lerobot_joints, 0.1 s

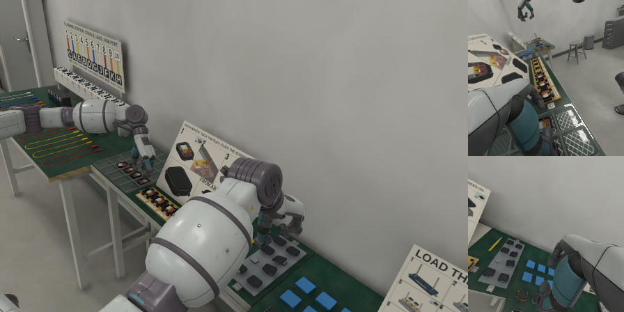R joints 123 73 -68 94 78 -75 21, 787 -515 278, 0 1 -100, 100 0 0, 22, tips 24 29 133, 25 87 135, 8 55 93. L joints 99 56 -63 91 111 -78 -43, 715 265 44, -25 -6 -97, -24 97 0, 26, tips 24 -26 133, 25 -91 135, 9 -54 93. Torso joints 290. Base. Camera 302 -979 868, 51 71 -49, 83 -55 8
{"right_j1.pos": 123.0, "right_j2.pos": 72.5, "right_j3.pos": -67.7, "right_j4.pos": 94.2, "right_j5.pos": 77.9, "right_j6.pos": -75.1, "right_j7.pos": 21.2, "right_grip.pos": 18, "right_thumb_x.pos": 24.0, "right_thumb_y.pos": 28.8, "right_thumb_z.pos": 133.4, "right_index_x.pos": 25.2, "right_index_y.pos": 87.3, "right_index_z.pos": 135.0, "right_middle_x.pos": 8.3, "right_middle_y.pos": 54.5, "right_middle_z.pos": 92.9, "left_j1.pos": 98.8, "left_j2.pos": 56.1, "left_j3.pos": -62.8, "left_j4.pos": 90.8, "left_j5.pos": 111.4, "left_j6.pos": -77.7, "left_j7.pos": -43.3, "left_grip.pos": 22, "left_thumb_x.pos": 24.3, "left_thumb_y.pos": -25.8, "left_thumb_z.pos": 133.0, "left_index_x.pos": 25.0, "left_index_y.pos": -90.6, "left_index_z.pos": 135.4, "left_middle_x.pos": 8.9, "left_middle_y.pos": -53.8, "left_middle_z.pos": 92.8, "t1.pos": 289.7, "forward.pos": 0.0, "left.pos": 0.0, "turn_left.pos": 0.0}

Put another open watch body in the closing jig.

{"right_j1.pos": 122.9, "right_j2.pos": 72.5, "right_j3.pos": -67.7, "right_j4.pos": 94.2, "right_j5.pos": 78.0, "right_j6.pos": -75.1, "right_j7.pos": 21.2, "right_grip.pos": 19, "right_thumb_x.pos": 24.0, "right_thumb_y.pos": 29.2, "right_thumb_z.pos": 133.1, "right_index_x.pos": 25.2, "right_index_y.pos": 87.3, "right_index_z.pos": 134.9, "right_middle_x.pos": 8.3, "right_middle_y.pos": 53.8, "right_middle_z.pos": 92.9, "left_j1.pos": 98.3, "left_j2.pos": 55.3, "left_j3.pos": -63.1, "left_j4.pos": 89.2, "left_j5.pos": 111.4, "left_j6.pos": -79.5, "left_j7.pos": -46.4, "left_grip.pos": 22, "left_thumb_x.pos": 24.4, "left_thumb_y.pos": -26.0, "left_thumb_z.pos": 133.0, "left_index_x.pos": 25.0, "left_index_y.pos": -90.3, "left_index_z.pos": 135.4, "left_middle_x.pos": 8.9, "left_middle_y.pos": -53.9, "left_middle_z.pos": 92.9, "t1.pos": 289.7, "forward.pos": 0.0, "left.pos": 0.0, "turn_left.pos": 0.0}
